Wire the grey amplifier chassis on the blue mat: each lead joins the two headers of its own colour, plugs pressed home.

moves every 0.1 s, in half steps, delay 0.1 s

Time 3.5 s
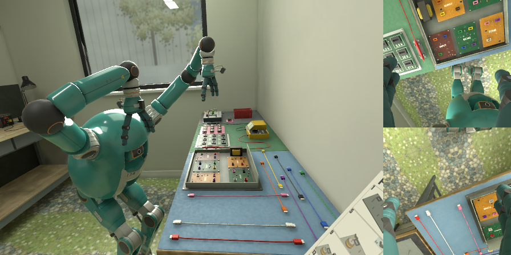C516 R450559442499600499547501588126t500425646i512574647m488574647e405524388 L526536510500600499454499411126t500575645i512426647m488426647e502513571

hold
R500496500e508504498 L500494500
R498484501e519506494 L498482501e498486501
R498468501e525498495 L498468501e496470500
R498456501499500498500e526488497 L498456501499500498500e493458499
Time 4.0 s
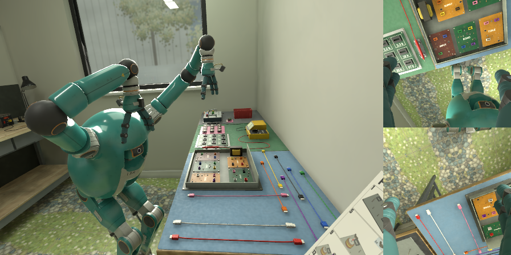C516 R450556442499600499547501588126t500425646i512574647m488574647e407525388 L525533510500600499454499411126t500575645i512426647m488426647e501512571

R498446501e523482501 L498446501e491454496
R500448500e520476503 L498446501e490454494
R500456500e511472503 L498454501e492456498
R500456500e506470503 L498456501e493456499
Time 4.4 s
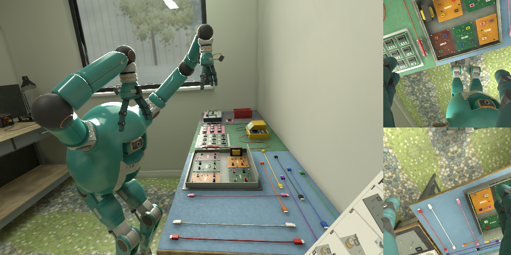C516 R450545442500600499547501588126t500425646i512574647m488574647e412521388 L525521510501600498454499411126t500575645i512426647m488426647e499502570

R498456501e504468502 L498458501499500498500e493456499
R498460501e502470503 L497460499e495460498
R500462500e502470503 L499460498e494460497
R500460500e498466504 L502460499e494458497
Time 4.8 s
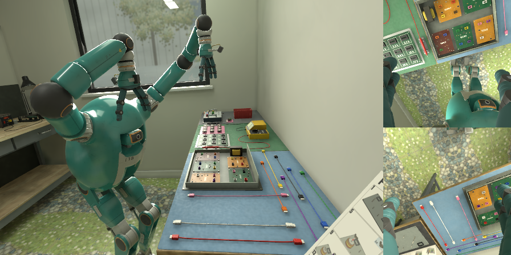C516 R449535443500600499547501588126t500425646i512574647m488574647e413514389 L524512511502600498454499411126t500575645i512426647m488426647e498493570

R502462499e491464505 L503462501e494460497
R503470498e490468503 L503474498501500502500e498468497
R503486498501500502500e488474502 L505490497e499474498
R505500497 L507502496501500502500e500488500
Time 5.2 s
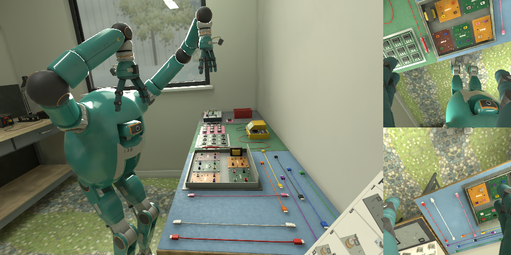C516 R449528442500600499547501588126t500425646i512574647m488574647e412506390 L525505510501600499454499411126t500575645i512426647m488426647e496484569

hold
R500500500
hold
hold
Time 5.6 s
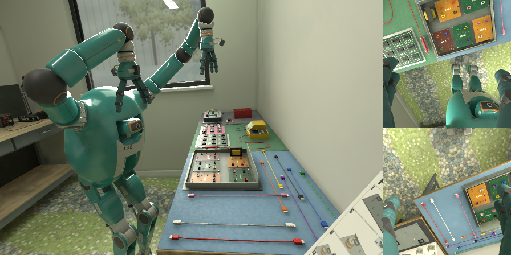C516 R450529442499600499547501588126t500425646i512574647m488574647e411505390 L526506510500600499454499411126t500575645i512426647m488426647e497483569

L492516502500490500500t500494500i500506500m500506500
L486538503501478502500t500488500i500512500m500512500
L481552504501470502500t500488500i500512500m500512500
L479556503501462502500t500490500i500511500m500511500
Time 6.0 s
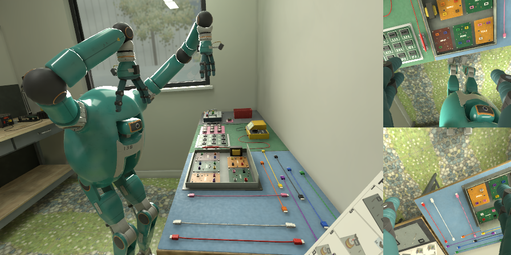C516 R450529442499600499547501588126t500425646i512574647m488574647e410505390 L524511510500600500463500407115t500567646i512435647m488435647e497484572

L477562504501454502500t500493500i500511500m500511500
L475564505499448503500t500495500i500511500m500511500
L475566505499442503500t500495500i500511500m500511500
L474568503499438503500t500494500i500511500m500511500e497506527
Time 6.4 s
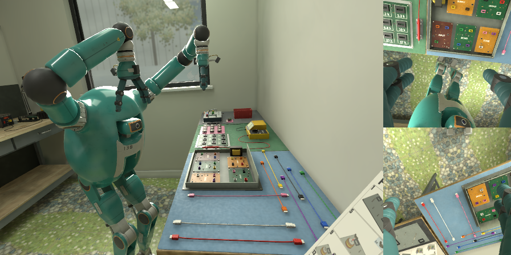C516 R450529442499600499547501588126t500425646i512574647m488574647e411505390 L519525511499600499499499400093t500558646i512448647m488448647e498488579

L477568504499438503500t500493500i500511500m500511500
L477566504499438503500t500492500i500511500m500511500
L475568505499438503500t500491500i500512500m500512500
L475566505499440503500t500491500i500505500m500505500
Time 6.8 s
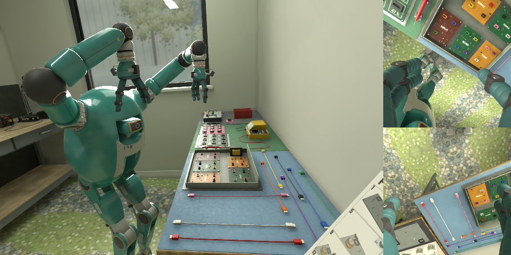C516 R450529442499600499547501588126t500425646i512574647m488574647e410504390 L513540512497600498544499410073t500550646i512460647m488460647e498490584

L477564504499444503500t500491500i500505500m500505500
L477564504499446503500t500491500e499506514
L477560504498454501500t500499500i500501500m500501500
L479554503498462501500t500492498i500509498m500509498
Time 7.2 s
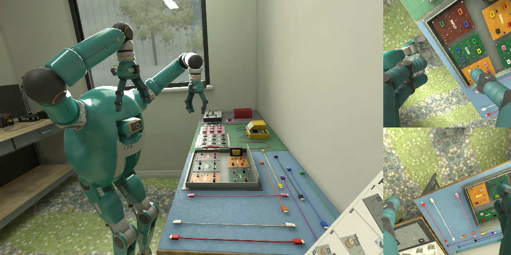C516 R450528442500600499547501588126t500425646i512574647m488574647e410504390 L508555512496600496577500436057t500539646i512466647m488466647e498492588

L483548503498470501500t500496500i500501500m500501500
L488536502498478501500t500495500
L492520502
Lt500499500
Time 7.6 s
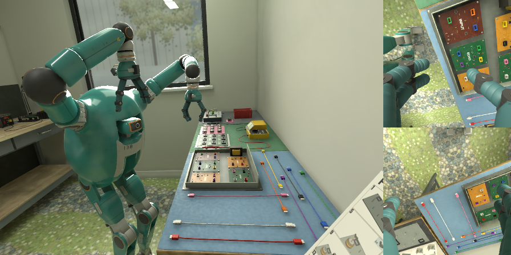C516 R450529442499600499547501588126t500425646i512574647m488574647e410504390 L505564513497600494588500453050t500535646i512468647m488468647e499494590

L500500500500500500500
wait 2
R503500501
R505504502502500499500
R508506502503500498500
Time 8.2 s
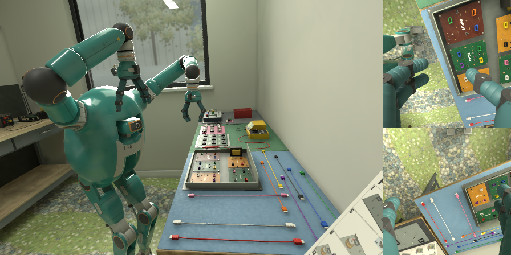C516 R450529442500600499547501588126t500425646i512574647m488574647e410504390 L505565513497600494588500453050t500534646i512467647m488467647e499494590

R513510502505500497500
R519514505509502495500
R523516508509502492500
R527518508508500491500e492508493
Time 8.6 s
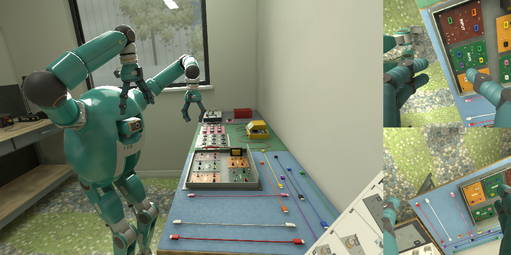C516 R454531443502600504547495588126t500425646i512574647m488574647e411506389 L505565513497600494588500453050t500534646i512467647m488467647e499494590

R533522506510500490500e493508492
R538524506512500489500e493512492
R541526504513500486500e492516493
R546530504514502485500e490516490
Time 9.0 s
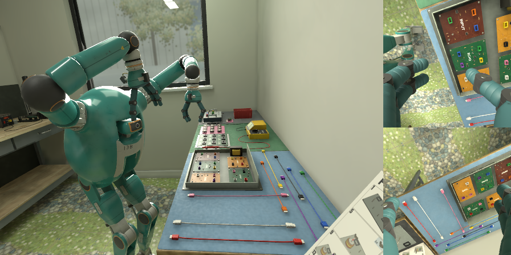C516 R461536445510599512546484587126t500425646i512574647m488574647e410509388 L505565513497600494588500453050t500534646i512467647m488467647e499494590

R550532504513500483500e490518490
R553532500513500479500e490520490
R556532498512500477500e486522487 Le496492498
R557536495512498477500e486524487
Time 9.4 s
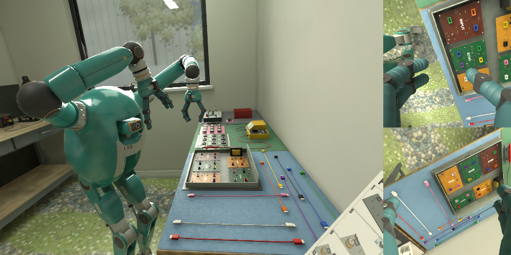C516 R473544445524595522544470585126t500425646i512574647m488574647e408512386 L505565513497600494588500453050t500534646i512467647m488467647e499494590

R561532493512498472500e484522488
R560538489511498471500e484526488 L500502500
R559536487508496470500e480528486
R557532484506496467500e480524489
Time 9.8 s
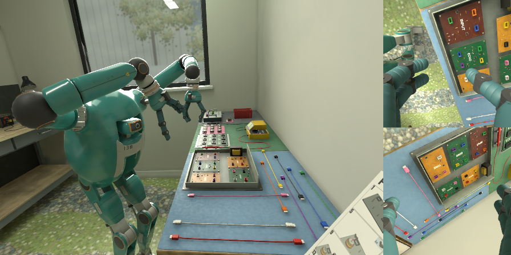C516 R487551444541586530534455582126t500425646i512574647m488574647e405518383 L505564513497600494588500453050t500534646i512467647m488467647e499494590

R552538482505494465500e477528488
R549534481504492463500e475524489
R544528484502492462500e475524489
R537526488501490461500e479524491
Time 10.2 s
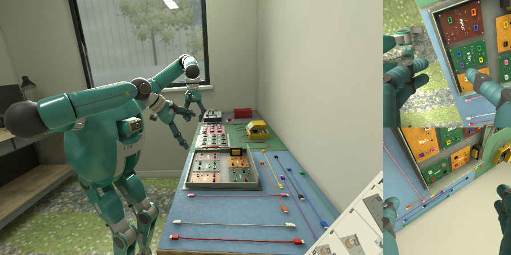C516 R498559440560571535516445582126t500425646i512574647m488574647e400523381 L505564513497600494588500453050t500534646i512467647m488467647e499494590

R531522494499486457500e477520492
R525514500498484455500e480520493
R518506508497480454500e483518494
R510500517496478452500e488518495
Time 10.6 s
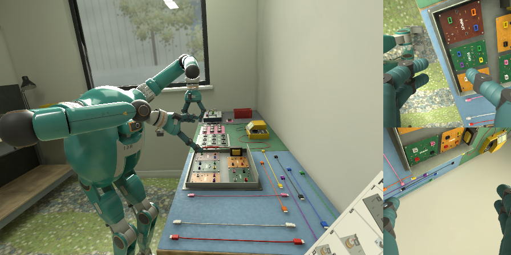C516 R505563440575550543489446583126t500425646i512574647m488574647e396528379 L505564513497600494588500453050t500534646i512467647m488467647e499493590

R503486526496478449500e488516495
R495476532497478446500e496514498
R489464538498478444500e502510499
R481454543500478443500
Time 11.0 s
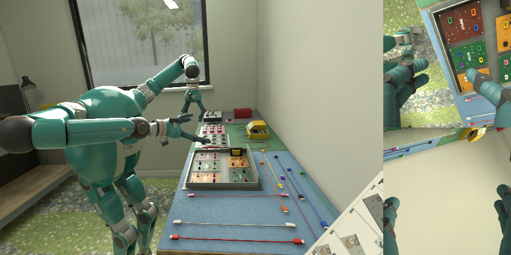C516 R505558446581521555455460580126t500425646i512574647m488574647e394532378 L505564513497600494588500453050t500534646i512467647m488467647e499494590

R473438545503476441500e507508501
R457426550507472439500e510500501
R436414557509464439500e511496503
R416414564509454447500
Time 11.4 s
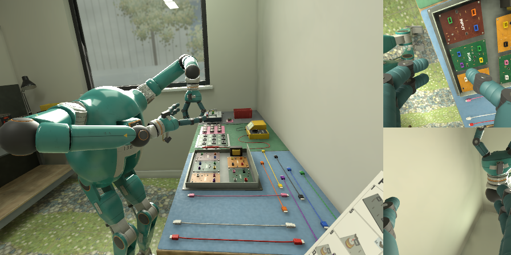C516 R497543457569485571428484567126t500425646i512574647m488574647e395533378 L505564513497600494588500453050t500534646i512467647m488467647e499494590

R405430563505448460500
R404454557498444476500e508488502
R406474549489444485500e505488502
R411494541480446493500e505488502
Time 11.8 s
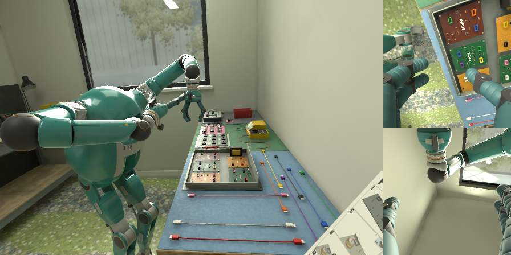C516 R476529471531470590406505534126t500425646i512574647m488574647e397531379 L505565513497600494588500453050t500534646i512467647m488467647e499494590

R415510532472450500500e507480505
R423524523465454506500e504484502
R432536513458460508500e507484505
R442548503452466509500e504486502
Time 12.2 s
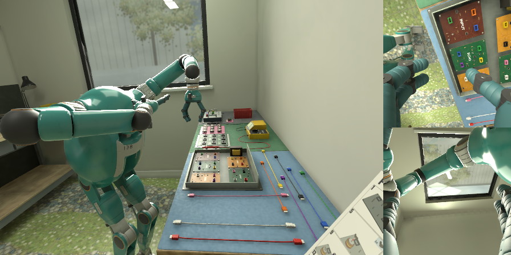C516 R457533477496491600400507497126t500425646i512574647m488574647e398527379 L505564513497600494588500453050t500534646i512467647m488467647e499494590

R450554494448472509500e505482504
R461558483446478510500e505482504
R471560473444486511500e502484503
R482558464443492509500e502486503
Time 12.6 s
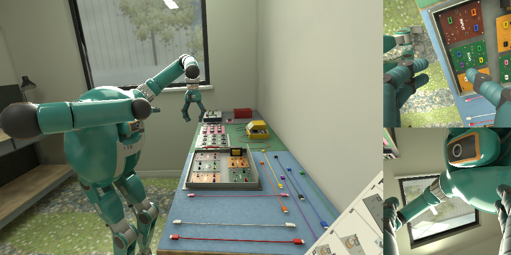C516 R447546475476527593403493477126t500425646i512574647m488574647e398524380 L505564513497600494588500453050t500534646i512467647m488467647e499494590

R491554459442498508500e502486503
R499550454442504508500e505486504
R505546449443510505500e502488503
R513538446446514503500e499484503
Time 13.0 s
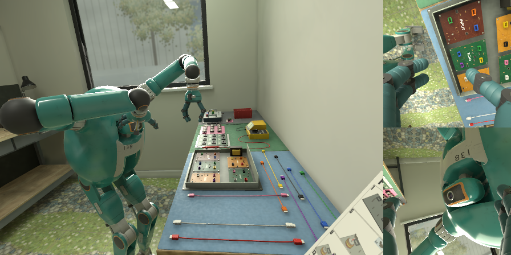C516 R445558465473562574404478484126t500425646i512574647m488574647e398521381 L505565513497600494588500453050t500534646i512467647m488467647e499494590

R517532444450516501500e499484503
R521526444453520499500e502490503
R524518445456522495500e502492503
R525512447460522495500e502490503
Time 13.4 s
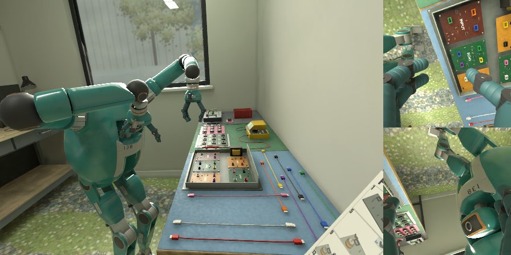C516 R449565452482585549403476506126t500425646i512574647m488574647e398518381 L505564513497600494588500453050t500534646i512467647m488467647e499494590

R524508449465522495500e502490503
R523502452467522494500e498490501
R523500455470522492500e501496502
R520496459474520491500
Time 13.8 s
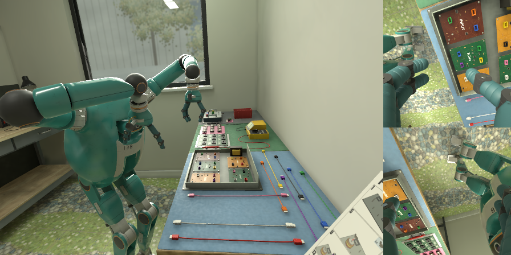C516 R455567440492596527405484527126t500425646i512574647m488574647e398516382 L505565513497600494588500453050t500534646i512467647m488467647e499494590

R517494465477518492500
R515496471481516495500
R513496474485514495500
R511494480487512494500
